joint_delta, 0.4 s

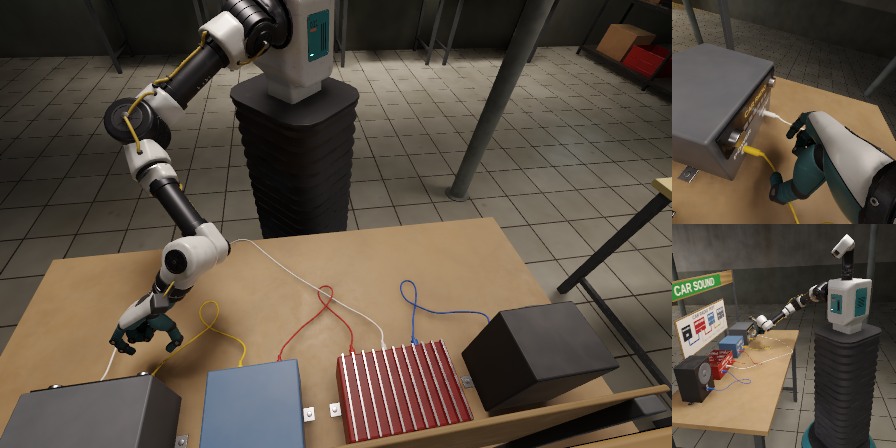R joints -24 67 83 25 -77 154, 251 -742 76, 30 -31 -90, -72 -69 0, 37, tips 15 11 113, 15 83 114, 7 43 74, -10 40 66, -21 39 60. Torso joints 444. Base. Camera 664 -712 716, -39 55 -74, 79 61 3

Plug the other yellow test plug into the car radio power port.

R415577691553394649501t500500500i500500500m500500499r500500500l500500500 B500500500
